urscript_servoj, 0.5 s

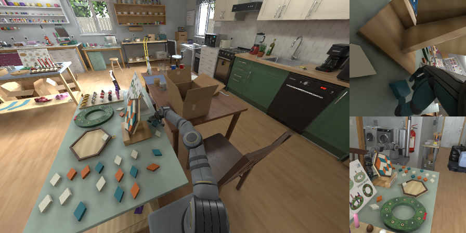R joints 27 82 73 42 -54 44 -62, 725 12 819, 35 -20 -92, 51 86 0, 27, tips 13 12 91, 13 67 91, 5 36 62. Torso joints 465. Base. Camera 20 126 1449, 72 -29 -63, -38 -93 0
servoj([0.4641, 1.4288, 1.2673, 0.7312, -0.9367, 0.7746, -1.0885])
rq_move(170)
set_thumb([0.013, 0.012, 0.091])
set_index([0.013, 0.067, 0.091])
set_middle([0.005, 0.036, 0.062])
set_torso([0.465])
set_base([0.000, 0.000, 0.0000])

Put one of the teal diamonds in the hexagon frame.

servoj([0.4618, 1.4375, 1.2442, 0.7465, -0.9504, 0.7411, -1.0693])
rq_move(171)
